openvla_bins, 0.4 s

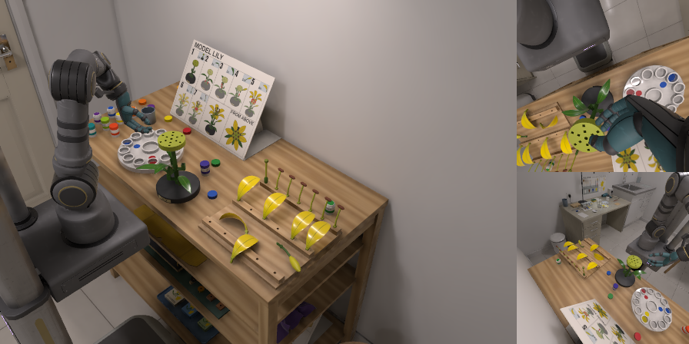R -325 -135 1384, 86 49 -9, -26 60 75, 17, tips 12 24 104, 18 55 105, 3 54 106. Base. Camera 1022, 0 -77 -64

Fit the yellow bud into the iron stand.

135 123 93 95 110 161 55 128 128 128 128 128 128 128 128 128 128 128 128
